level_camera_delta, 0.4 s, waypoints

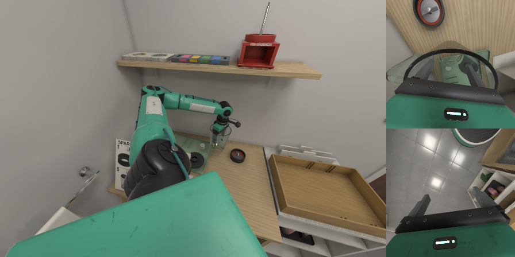R 498 529 -289, 0 100 0, -37 0 93, 110. L 164 565 604, -2 100 0, -69 -2 -73, 83. Base. Head 68 39. Camera 748, 0 63 78, 100 0 0

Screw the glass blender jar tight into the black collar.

R500500500500500500500 L596506494501451499509 B500500500
